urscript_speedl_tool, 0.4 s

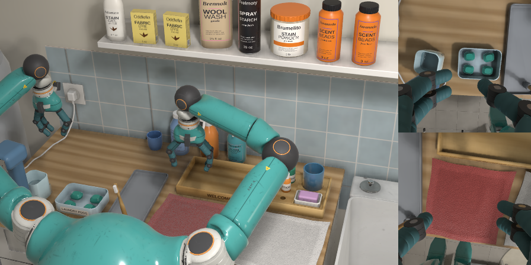R -75 1053 1489, -2 99 10, 99 4 -13, 80, tips 0 -49 146, 12 48 147, -12 48 146. L -482 984 1591, 4 99 14, 95 1 -31, 31, tips 0 25 145, 12 -23 146, -12 -24 147. Base. Camera 1258, -3 54 84, 100 5 0

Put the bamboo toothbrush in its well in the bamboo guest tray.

speedl(in_tool([-0.087, -0.216, -0.032, -0.06, -0.11, 0.19]), a=5) # right
rq_move(93) # right
set_thumb([0.000, 0.000, 0.000]) # right
set_index([0.000, 0.000, 0.000]) # right
set_middle([0.000, 0.000, 0.000]) # right
speedl(in_tool([0.000, 0.000, 0.000, 0.00, 0.00, 0.00]), a=5) # left
rq_move(191) # left
set_thumb([0.000, 0.000, 0.000]) # left
set_index([0.000, 0.000, 0.000]) # left
set_middle([0.000, 0.000, 0.000]) # left
set_base([0.000, 0.000, 0.000])
